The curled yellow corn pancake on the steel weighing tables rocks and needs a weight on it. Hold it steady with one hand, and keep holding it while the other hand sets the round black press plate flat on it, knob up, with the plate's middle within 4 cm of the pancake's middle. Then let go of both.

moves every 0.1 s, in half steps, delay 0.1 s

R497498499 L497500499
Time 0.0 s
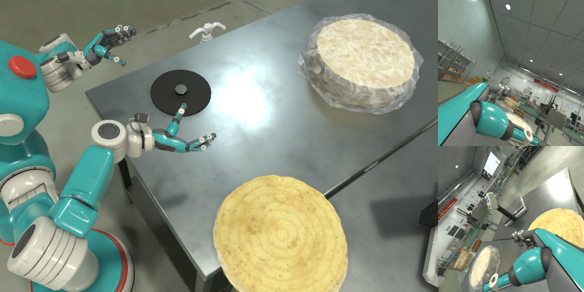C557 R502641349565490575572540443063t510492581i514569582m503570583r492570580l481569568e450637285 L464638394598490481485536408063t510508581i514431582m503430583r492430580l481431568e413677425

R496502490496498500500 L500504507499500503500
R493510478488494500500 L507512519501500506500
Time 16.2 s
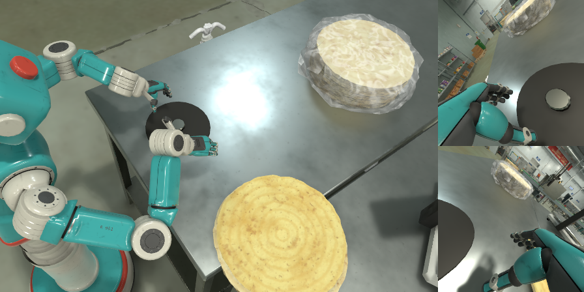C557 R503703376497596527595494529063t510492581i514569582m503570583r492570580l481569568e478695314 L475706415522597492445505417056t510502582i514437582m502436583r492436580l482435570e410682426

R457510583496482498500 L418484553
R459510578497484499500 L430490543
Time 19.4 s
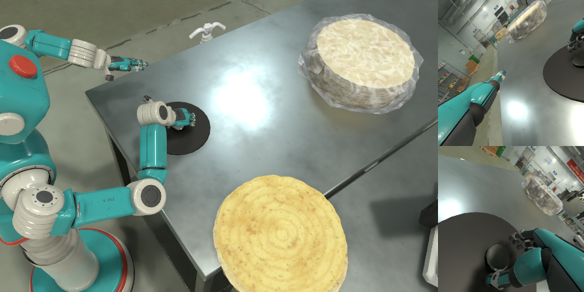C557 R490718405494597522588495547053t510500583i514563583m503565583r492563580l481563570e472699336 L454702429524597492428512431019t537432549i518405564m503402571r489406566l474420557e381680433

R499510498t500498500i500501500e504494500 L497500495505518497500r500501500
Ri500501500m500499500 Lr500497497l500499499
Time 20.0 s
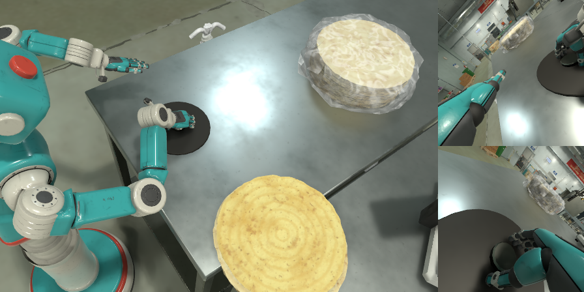C557 R489721406494597522588495547052t510500583i514562583m503563583r492563580l481563570e473699336 L453702428526596492420516442019t537432549i518405564m503401570r489405565l474419556e378680433

R497498499t500503500 Lm500498497
Rt500505500m500495500r500495500l500492501 Ll500499499
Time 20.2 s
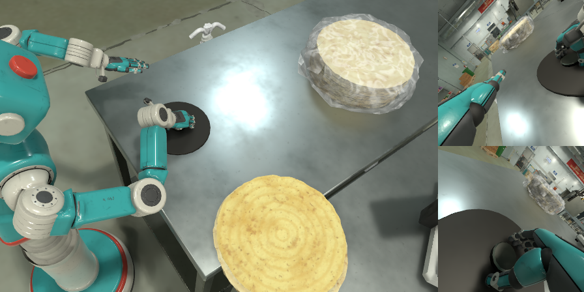C557 R489721406494597522588495547052t510499582i514561583m503562583r492562580l481561571e473699336 L453702428526596492420516442019t537432549i518405564m503401570r489406565l474419556e378680433

Ri500496500m500495500r500495500l500495500
Rt500504500i500496500m500495500r500495500l500496500
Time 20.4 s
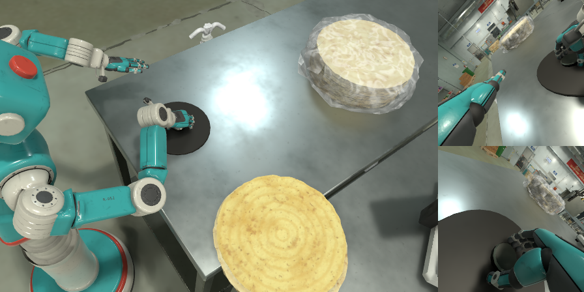C557 R489721406494597522588495547046t510502582i514558583m503558583r492558580l481554572e473699336 L453702428526596492420516442019t537432549i518405564m503401571r489405564l474419556e378680433

Rt500504500m500495500r500495500l500495500 Lm500501500
Rt500504500i500496500m500495500r500495500l500495500 Lm500498497
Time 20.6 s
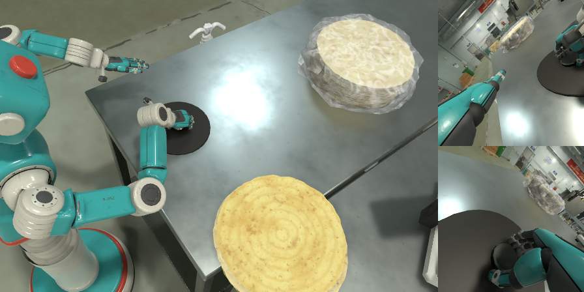C557 R489721406494597522588495547040t510505582i514555583m503554583r492554580l481551572e473699336 L453702428526596492420516442019t537432549i518405564m503401570r489405564l474418555e378680433

Rt500504500i500495500m500495500r500495500l500495500 Lm500501500
Rt500499500m500500499r500495500l500495500 Lm500497496
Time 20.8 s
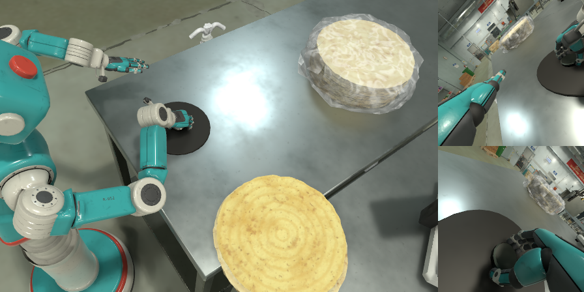C557 R489721406494597522588495547038t510506582i514554583m503553583r492552580l481549572e473699336 L453702428526596492420516442019t537432549i518405564m503402571r489405564l474418555e378680433

Rt500502500i500499500m500499500l500501500
Rt501517498i500492499m500495499
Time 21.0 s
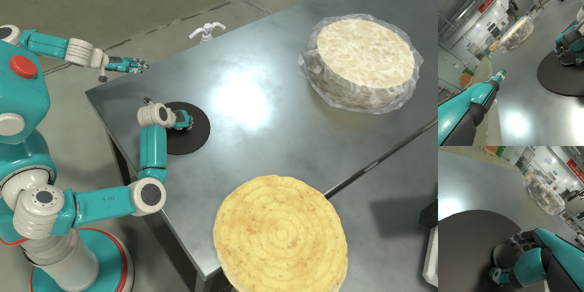C557 R489721406494597522588495547037t510506582i514552583m503553583r492548580l481545572e473699336 L453702428526596492420516442018t537432549i518405564m503402571r489405564l474418555e378680433

Rt502528493i500487497m500492498
Rm500492498
Rt502526493i499485497m500490498r500497500l500498500
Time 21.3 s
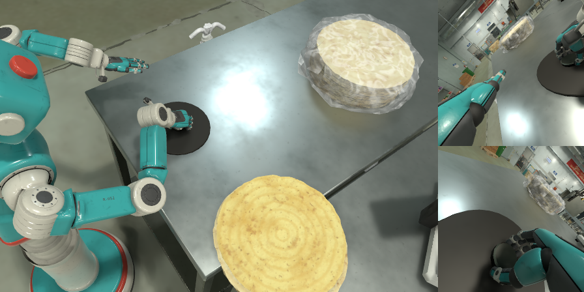C557 R489721406494597522588495547034t510508582i514552583m502552583r492548580l481548572e473699336 L453702428526596492420516442019t537432549i518405564m503401570r489405564l474418555e378680433

Rm501489498r500496499
R499498498 Lm500501500
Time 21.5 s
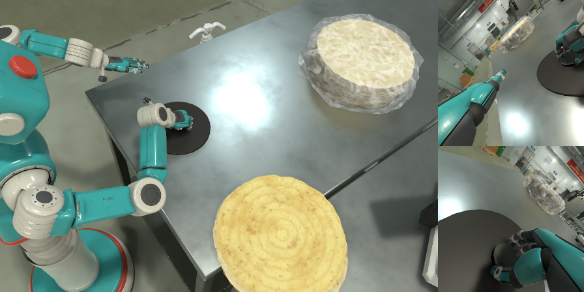C557 R489721406494597522588495547033t510509582i514552583m502553583r492547581l481547572e473699336 L453702428526596492420516442019t537432549i518405564m503401570r489405564l474418555e378680433

Rr500496499 Lm500498497
R498496497
R498490497503502501500 L500500493500502500500
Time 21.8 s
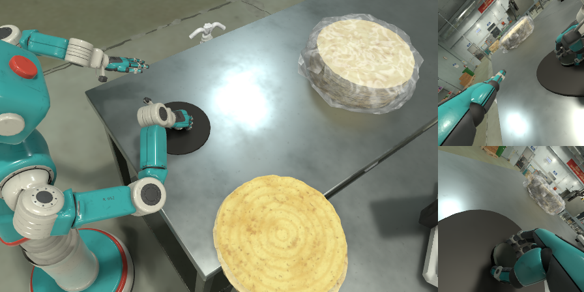C557 R489721406494597522588495547033t510509582i514552583m503552583r491546580l481546572e473699336 L453702428526596492420516442019t537432549i518405564m503402571r489405564l474418555e378680433

R501480494503506501500t502527492i499484496 L503500489500504500500
R506466487500508500500t502530489i499483495m500488496 L504500483501506497500
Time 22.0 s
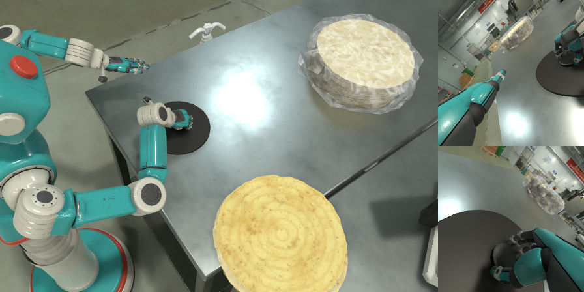C557 R489720406494597523589495546033t510508582i514552583m503552583r491546580l481546572e473699336 L454703428526596491420516443019t537432549i518405564m503401570r489405564l474418555e378681433

R515456474500512500500t503534487i499481494m500487496r501496499 L507500477501508497500m500501500
R529454456500516500500t503535486i499480494 L512502469502512496500m500498497
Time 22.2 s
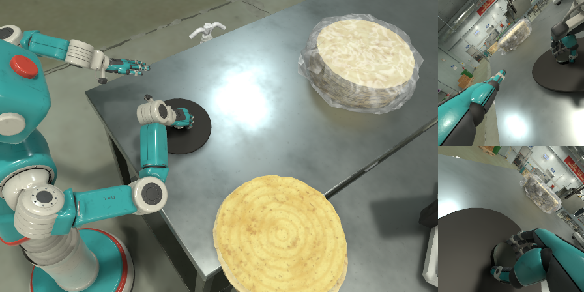C557 R491716404495597523591495542033t510509582i514551583m502552583r491546580l481546572e474697336 L455703426526596491418517445019t537432549i518405564m503401570r489405564l474418555e379681433

R544460438500520500500 L518504461502516496500m500501500
R552472425500524500500 L523504453504520495500m500497496
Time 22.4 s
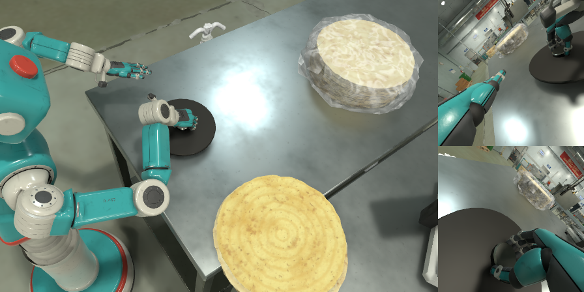C557 R494712400496597523593495537033t511509582i514551583m501552583r491545580l481546572e475696334 L456703423527596490416519449019t537432549i518405564m503402571r489405564l474418555e379681433

R557482417500526500500m502487496 L527506445504522495500
R559488416500526500500 L531508436503526493500
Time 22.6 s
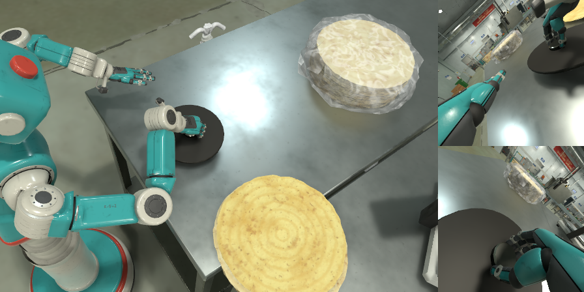C557 R502710390499597523596495526033t511509582i513551583m502552583r491545580l481546572e478694325 L459704416528595489412521457019t537432549i518405564m503402571r489405564l474418555e384683433

R559490416500526500500e505500447 L537510430505528492500e551512494
R559494416500524500500 L538512429505530492500
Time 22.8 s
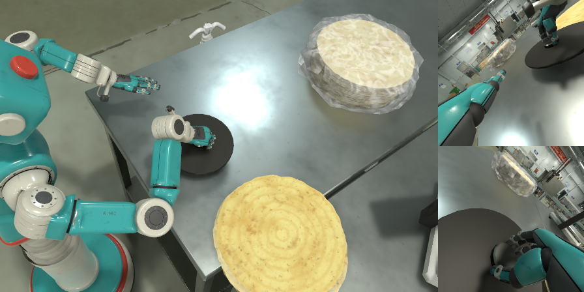C557 R506709383500597523598495519033t511509582i514551583m502552583r491545580l481546572e479694322 L462705411529595488409523464019t537432549i518405564m503401570r489405564l474418555e386684433

R559496416500524500500 L538512429505530492500
R559496416499526498500t501535486 L538514429503528493500
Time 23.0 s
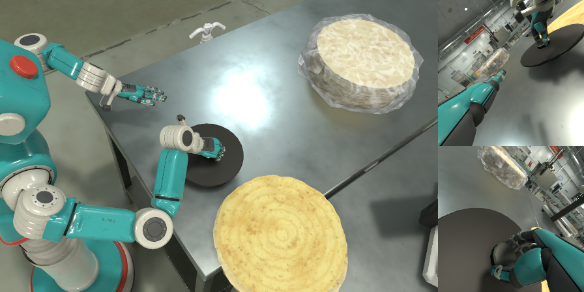C557 R513709374502597523599495511033t511509582i514551583m502552583r492545580l481546572e479694317 L467706404530594486407526475019t537432549i518405564m503401570r489405564l474418555e392685432

R558496419499526498500 L539514431503526493500
R558496419500526500500 L540514432503526493500m500501500
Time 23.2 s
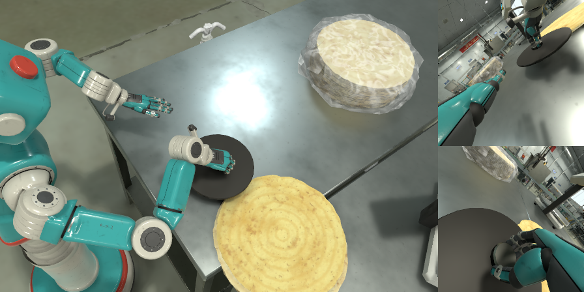C557 R520709366505597523600495501033t511509582i514551583m502552583r492545580l481546572e479693311 L471708396531594484405529485019t537432549i518405564m503401570r489405564l474418555e398687431

R556496420502524499500 L539516434505526492500m500498497
R555496418502524499500 L540516435505526492500m500501500
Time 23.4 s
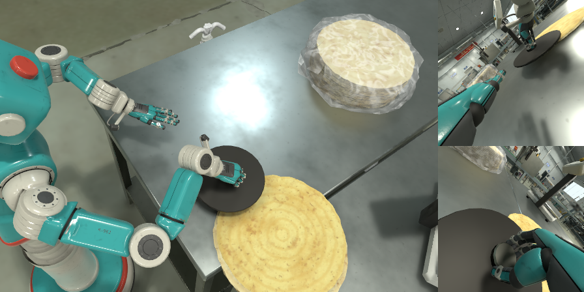C557 R526709357506597523600495492033t510509582i514551583m503552583r491546580l481546572e479692307 L476709389531593483405531494019t537432549i518405564m503402571r489405564l474418555e404689428

R555498418499526498500 L540518435503524493500m500497496e554506469
R557500417499526498500 L541518434503524493500e553504464
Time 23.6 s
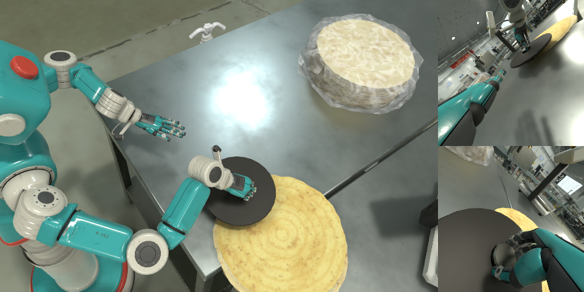C557 R534710346510597522598495481033t510509582i514551583m503552583r491546580l481546572e478690302 L481712380532593481406534506018t537432549i518405564m503403572r489405564l474418555e412691423

R555500421500524500500 L541520437503524493500
R550500429500522500500 L542520439503524493500
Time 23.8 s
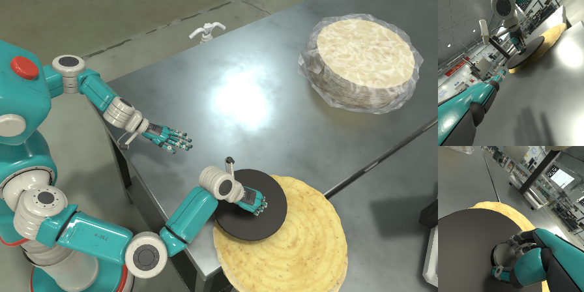C557 R539710340511597521596495474033t510509582i514551583m503552583r491546580l481546572e478690301 L485714375532592480407535513019t537432549i518405564m503401571r489405564l474418555e415692421

R542502439500520500500 L542520439503522493500
R533502451499516498500 L542520439503522493500
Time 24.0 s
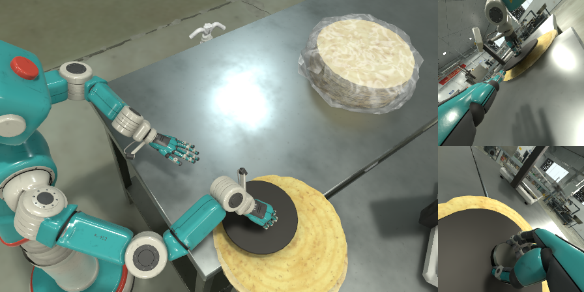C557 R545711332512597520594495466033t510509582i514551583m503552583r491546580l481546572e478688301 L490716368533592478410537521019t537432549i518405564m503401570r489405564l474418555e420693417

R522502463499512498500 L541522441502520496500
R513504475500508500500 L539520445502518496500
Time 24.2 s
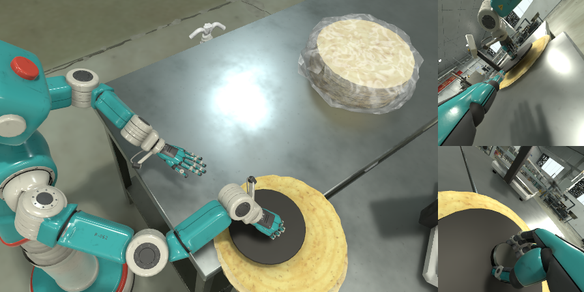C557 R549712327514597519592495460033t510509582i514551583m503552583r491546580l481546572e479687303 L496719360532592476413538530019t537432549i518405564m503401570r489405564l474418555e427693408

R505504485500506500500 L534516453501516494500m500501500
R499500494 L524512464501512494500m500498497
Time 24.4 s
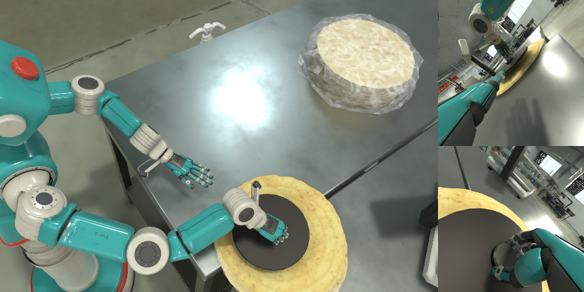C557 R550712325514597519591495459033t510509582i514551583m503552583r491546580l481546572e479687303 L499721356532592475415539535019t537432549i518405564m503401570r489405564l474418555e429693405

L514508477501508497500
L503502489
